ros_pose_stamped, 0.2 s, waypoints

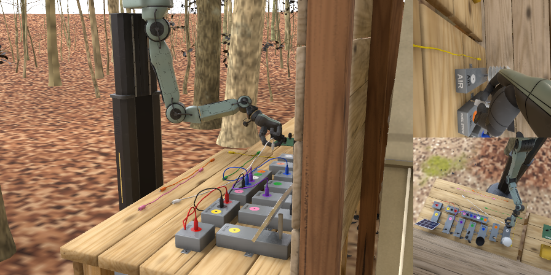R 551 295 101, 50 -46 -74, 66 75 -2, 1, tips 22 41 129, 24 67 131, 8 54 76, -13 51 67. Base. Camera 1784 -1373 625, -69 69 -23, 71 71 -2
pose: {position: {x: 0.5509, y: 0.2945, z: 0.1012}, orientation: {x: 0.328, y: 0.872, z: -0.137, w: 0.337}}
gripper: {position: 0.0009}
thumb: {thumb_x: 0.0223, thumb_y: 0.0407, thumb_z: 0.1288}
index: {index_x: 0.0244, index_y: 0.0672, index_z: 0.1314}
middle: {middle_x: 0.0083, middle_y: 0.0541, middle_z: 0.0759}
ring: {ring_x: -0.0133, ring_y: 0.0515, ring_z: 0.0670}
base: {forward: 0.0000, left: 0.0000, turn_left: 0.000}

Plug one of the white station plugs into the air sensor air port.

pose: {position: {x: 0.5730, y: 0.3379, z: 0.0976}, orientation: {x: 0.277, y: 0.858, z: -0.120, w: 0.416}}
gripper: {position: 0.0000}
thumb: {thumb_x: 0.0233, thumb_y: 0.0502, thumb_z: 0.1243}
index: {index_x: 0.0263, index_y: 0.0577, index_z: 0.1259}
middle: {middle_x: 0.0083, middle_y: 0.0537, middle_z: 0.0762}
ring: {ring_x: -0.0133, ring_y: 0.0515, ring_z: 0.0669}
